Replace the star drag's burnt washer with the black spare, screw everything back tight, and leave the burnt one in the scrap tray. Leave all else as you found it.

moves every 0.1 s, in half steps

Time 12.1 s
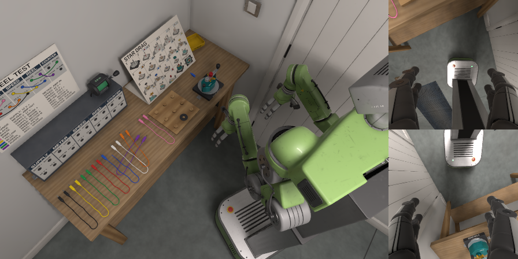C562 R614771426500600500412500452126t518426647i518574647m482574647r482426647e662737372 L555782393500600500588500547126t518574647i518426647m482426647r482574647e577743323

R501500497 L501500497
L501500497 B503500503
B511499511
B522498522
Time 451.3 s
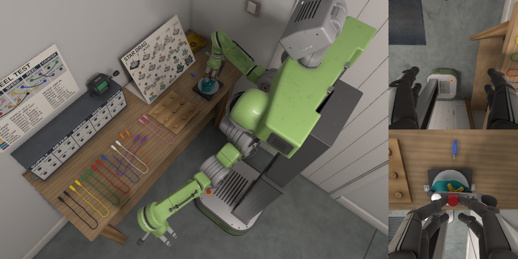C562 R542792490500600500558500582019t519483647i518518647m482517646r482484647e599740440 L479786290500600501422500562126t518574647i518426647m482426647r482574647e534749338

R503498501500492500500t500504499i500495499m500496499r500504499
R501500497500516500500t500510496i500486495m500488495r500512495
R496500495500558500500t500515492i500476489m500481490r500519490
R490498491500598500500t500517492i500475488m500481490r500519490
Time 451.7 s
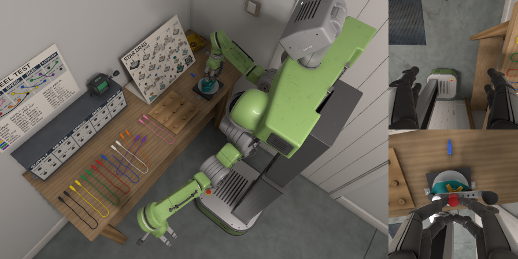C562 R541792489500600500576500565016t518485646i518517646m482506642r482494642e599741440 L479786290500600501422500562126t518574647i518426647m482426647r482574647e534749338

R486498492500618500500t500518492i500474488m500485493r500515493
R485498495500622500500i500475489m500486494r500514494
R485498499500622500500
R484498502500622500500
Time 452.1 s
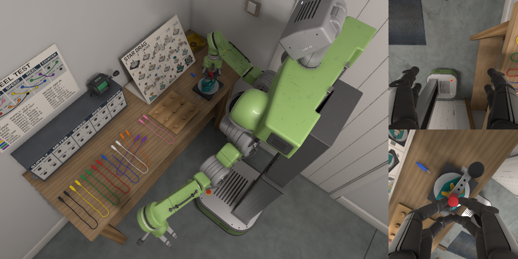C562 R537792489500600500598500482015t518485646i518516646m482506643r482495643e597745441 L479786290500600501422500562126t518574647i518426647m482426647r482574647e534749338

R486498507500622500500
R489498510500622500500
R492498512501622502500
R493498515500622500500
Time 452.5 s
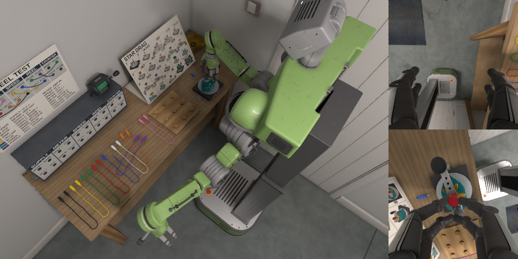C562 R535792490500600500557500418015t518485646i518516646m482506643r482495643e593749444 L479786290500600501422500562126t518574647i518426647m482426647r482574647e534749338

R497498516500622500500
R502498516500622500500
R506498517500620500500
R508498516498614501500t500514494i500481492m500489495r500510495e493506511
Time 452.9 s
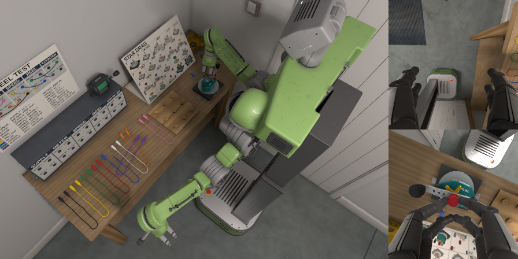C562 R534792495500600500463500407015t518485646i518516646m482506643r482495643e591753447 L479786290500600501422500562126t518574647i518426647m482426647r482574647e534749338

R508498510500578500500t500505499i500493498m500496499r500504499e498500507
R506498504500538500500t500499500i500501500m500501500r500499500
R502498499500506500500t500499500i500501500m500501500r500499500
R501500497500484500500t500498499i500502499m500502499r500498499
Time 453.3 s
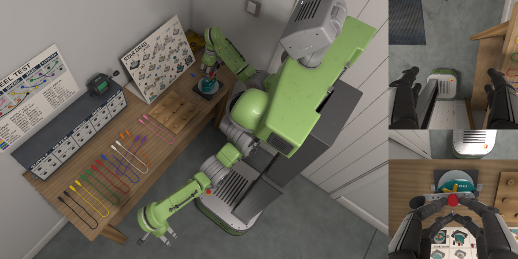C562 R535792496500600500442500419020t518482647i518518647m482508643r482493643e590753448 L479786290500600501422500562126t518574647i518426647m482426647r482574647e534749338

R499500492500442500500t500498500i500502500m500502500r500498500
R497498486500404500500t500495500i500505500m500508501r500492501
R499500481500382500500t500496500m500510502r500489502
R501500480501378502500t500498500i500503500m500510503r500489503
